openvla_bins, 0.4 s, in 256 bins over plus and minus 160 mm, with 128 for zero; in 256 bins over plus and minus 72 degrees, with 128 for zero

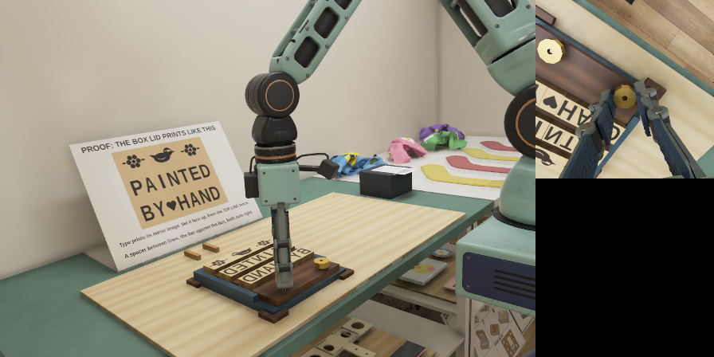R 25 148 727, 7 97 22, 6 22 -97, 27. Base. Camera 379, -8 -97 -22

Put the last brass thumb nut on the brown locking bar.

129 128 128 128 128 128 33 128 128 128
